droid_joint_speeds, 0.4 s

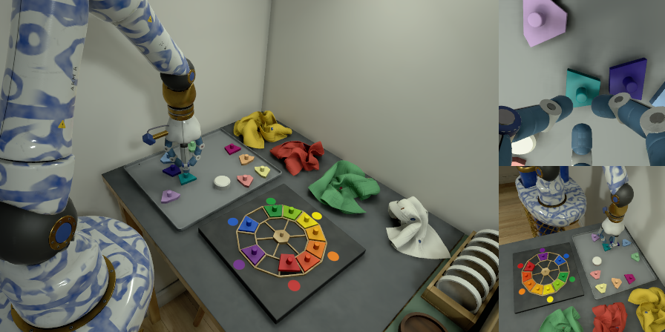R joints -16 24 -4 117 2 38 -34, 455 86 57, 1 0 -100, 72 70 1, 19, tips 0 -17 147, 16 9 147, -15 9 147. Torso joints 482. Base. Camera -47 -406 611, 67 40 -62, 55 -83 6

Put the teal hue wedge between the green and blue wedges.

[0.01, 0.06, 0.01, 0.03, 0.01, -0.09, 0.00, 0.86, 0.000, 0.000, 0.000, 0.000, 0.000, 0.000, 0.000, 0.000, 0.000, 0.000, 0.000, 0.000, 0.000]
